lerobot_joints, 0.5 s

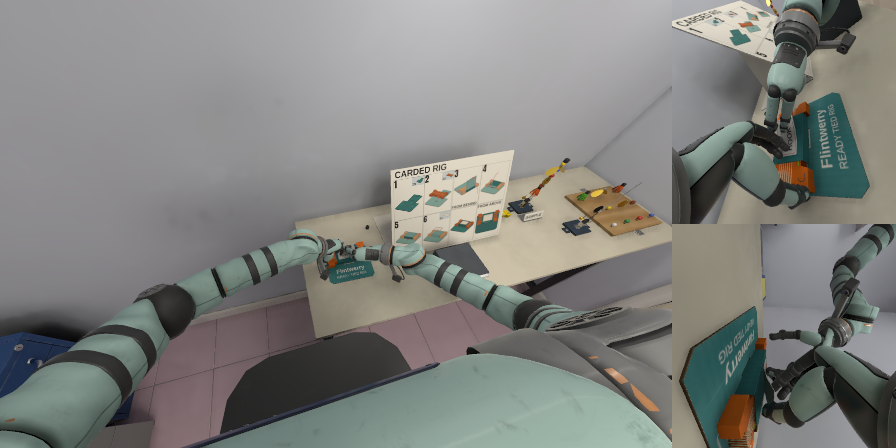R joints 8 41 -36 88 -55 27 25, 434 -170 43, 74 26 -62, -3 93 36, 12, tips 12 17 104, 19 41 105, 4 41 104. L joints 50 11 -72 72 51 -49 31, 421 -108 34, 1 0 -100, -54 84 -1, 49, tips 13 -9 104, 18 -71 106, 3 -70 105. Torso joints 359. Base. Head -15 51. Camera 79 -21 682, 58 -16 -80, -26 -97 1
{"right_j1.pos": 7.8, "right_j2.pos": 40.5, "right_j3.pos": -36.3, "right_j4.pos": 88.0, "right_j5.pos": -54.6, "right_j6.pos": 26.9, "right_j7.pos": 24.8, "right_grip.pos": 15, "right_thumb_x.pos": 12.4, "right_thumb_y.pos": 16.7, "right_thumb_z.pos": 104.4, "right_index_x.pos": 18.7, "right_index_y.pos": 41.1, "right_index_z.pos": 104.9, "right_middle_x.pos": 4.3, "right_middle_y.pos": 41.2, "right_middle_z.pos": 104.5, "left_j1.pos": 50.1, "left_j2.pos": 10.7, "left_j3.pos": -72.1, "left_j4.pos": 71.8, "left_j5.pos": 51.5, "left_j6.pos": -49.2, "left_j7.pos": 30.8, "left_grip.pos": 61, "left_thumb_x.pos": 12.7, "left_thumb_y.pos": -8.8, "left_thumb_z.pos": 104.4, "left_index_x.pos": 18.2, "left_index_y.pos": -70.9, "left_index_z.pos": 105.6, "left_middle_x.pos": 3.1, "left_middle_y.pos": -69.8, "left_middle_z.pos": 105.3, "t1.pos": 358.5, "forward.pos": 0.0, "left.pos": 0.0, "turn_left.pos": 0.0, "pan.pos": -14.9, "tilt.pos": 51.1}

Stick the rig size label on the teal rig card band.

{"right_j1.pos": 7.6, "right_j2.pos": 41.8, "right_j3.pos": -36.0, "right_j4.pos": 88.9, "right_j5.pos": -54.3, "right_j6.pos": 27.0, "right_j7.pos": 25.4, "right_grip.pos": 14, "right_thumb_x.pos": 12.1, "right_thumb_y.pos": 16.8, "right_thumb_z.pos": 104.4, "right_index_x.pos": 18.8, "right_index_y.pos": 41.5, "right_index_z.pos": 105.0, "right_middle_x.pos": 4.3, "right_middle_y.pos": 40.9, "right_middle_z.pos": 104.5, "left_j1.pos": 50.2, "left_j2.pos": 10.5, "left_j3.pos": -72.3, "left_j4.pos": 71.2, "left_j5.pos": 51.9, "left_j6.pos": -49.3, "left_j7.pos": 30.5, "left_grip.pos": 62, "left_thumb_x.pos": 12.8, "left_thumb_y.pos": -9.0, "left_thumb_z.pos": 104.6, "left_index_x.pos": 17.2, "left_index_y.pos": -70.7, "left_index_z.pos": 104.7, "left_middle_x.pos": 2.7, "left_middle_y.pos": -70.3, "left_middle_z.pos": 106.2, "t1.pos": 358.4, "forward.pos": 0.1, "left.pos": 0.2, "turn_left.pos": 0.0, "pan.pos": -14.9, "tilt.pos": 51.1}
